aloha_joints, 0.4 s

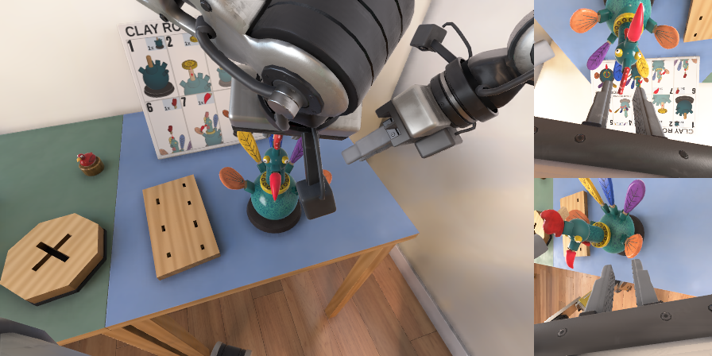R joints 104 46 -103 115 -71 50 -159, 407 -48 201, 7 56 -82, 69 -62 -36, 23. L joints 122 17 -102 128 -99 92 118, 377 60 248, 59 19 -79, -20 98 9, 27. Torso joints 359. Base. Head 13 50. Camera 115 18 467, 62 15 -77, 23 -97 0
[2.122, 0.301, -1.788, 2.231, -1.723, 1.610, 2.055, 0.24, 1.822, 0.802, -1.798, 2.014, -1.242, 0.879, -2.779, 0.21, 0.359, 0.000, 0.000, 0.000, 0.232, 0.875]

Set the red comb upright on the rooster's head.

[2.121, 0.268, -1.814, 2.199, -1.713, 1.626, 2.056, 0.24, 1.823, 0.802, -1.797, 2.013, -1.242, 0.879, -2.779, 0.21, 0.358, 0.000, 0.000, 0.000, 0.232, 0.874]
